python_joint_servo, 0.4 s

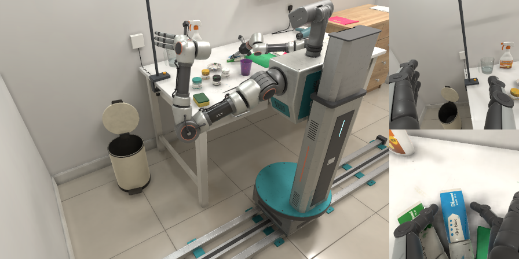R joints 78 31 -85 87 40 -54 141, 825 -156 769, 74 18 -64, 29 -95 7, 60, tips 0 -40 145, 23 103 129, 0 38 146, -23 103 129. L joints 18 64 54 128 -112 85 -89, 438 503 1117, 99 8 -7, 6 -96 -27, 126, tips 0 76 145, 23 -74 147, 0 -74 147, -23 -74 147. Torso joints 445. Base. Camera -753 1022 1535, 72 -37 -59, -49 -87 -5
right.servo_j([1.358, 0.539, -1.486, 1.516, 0.698, -0.944, 2.459])
right.gripper.move(0.060)
right.move_thumb(0.000, -0.040, 0.145)
right.move_index(0.023, 0.103, 0.129)
right.move_middle(0.000, 0.038, 0.146)
right.move_ring(-0.023, 0.103, 0.129)
left.servo_j([0.317, 1.109, 0.935, 2.234, -1.958, 1.475, -1.555])
left.gripper.move(0.126)
left.move_thumb(0.000, 0.076, 0.145)
left.move_index(0.023, -0.074, 0.147)
left.move_middle(0.000, -0.074, 0.147)
left.move_ring(-0.023, -0.074, 0.147)
torso.move(0.445)
base.move(0.000, 0.000, 0.000)

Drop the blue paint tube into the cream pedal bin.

right.servo_j([1.342, 0.593, -1.477, 1.583, 0.684, -0.955, 2.466])
right.gripper.move(0.047)
right.move_thumb(0.000, -0.032, 0.145)
right.move_middle(0.000, 0.030, 0.147)
left.servo_j([0.317, 1.111, 0.933, 2.233, -1.959, 1.474, -1.554])
